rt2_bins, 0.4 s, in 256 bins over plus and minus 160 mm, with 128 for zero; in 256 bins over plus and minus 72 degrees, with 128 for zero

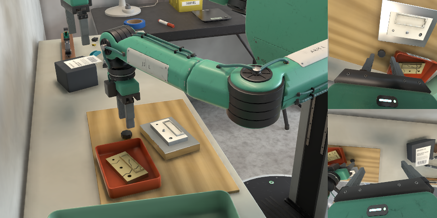R 631 -288 246, 0 0 -100, 0 -100 0, 110. L 596 -66 73, -1 1 -100, 6 100 1, 48. Camera 940 817 604, -40 -78 -47, -88 47 -3

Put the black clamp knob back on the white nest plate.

0 128 128 128 128 128 128 0 130 127 120 128 128 131 144
